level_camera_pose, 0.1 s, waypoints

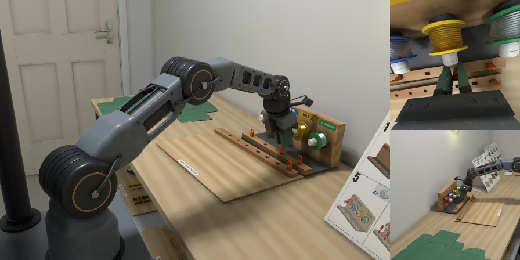R 289 441 1046, 31 94 16, 46 0 -89, 15. Base. Camera 1314, 1 37 93, 100 -2 0
R572610512531594516546500411015 B500500500

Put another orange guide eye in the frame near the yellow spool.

R573611512531594516547500412000
